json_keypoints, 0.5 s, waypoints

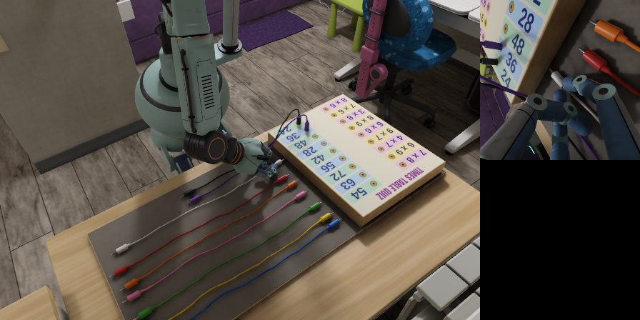R 382 25 36, -1 73 -69, 0 -69 -73, 19, tips 0 28 101, 11 6 147, -10 6 147. Base. Camera 948 -387 780, -61 34 -72, 54 84 -7
{"arm": {"points": [383.3, -61.7, 118.1, 381.5, 38.6, 49.5, 381.6, 12.1, 21.5], "thumb": [0.0, 28.0, 101.2], "index": [10.5, 5.9, 146.7], "middle": [-10.2, 6.0, 147.0]}, "base": [0.0, 0.0, 0.000]}

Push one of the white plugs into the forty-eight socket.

{"arm": {"points": [380.4, -58.0, 103.9, 379.1, 42.5, 35.5, 379.5, 16.0, 7.5], "thumb": [0.0, 28.0, 102.0], "index": [9.6, 5.8, 146.7], "middle": [-10.1, 6.0, 147.0]}, "base": [0.0, -0.1, 0.000]}
